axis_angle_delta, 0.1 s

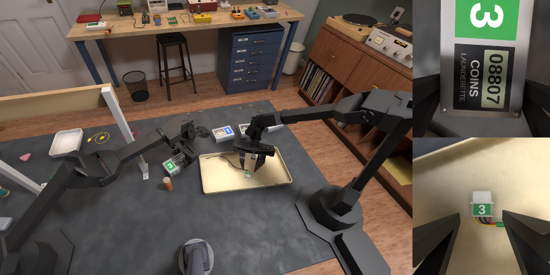R 263 -248 25, -35 13 -93, 33 94 0, 40. L 348 11 20, -10 18 -98, 88 48 0, 60. Camera -84 -14 664, 64 -11 -76, -18 -98 0

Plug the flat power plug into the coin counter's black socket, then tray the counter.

right position: 0.2 0.0 0.4; rotation: 0.34 0.94 -0.03 6.8; gripper: 4.0
left position: 0.0 0.0 0.0; rotation: 0.49 -0.86 -0.09 0.1; gripper: 5.0
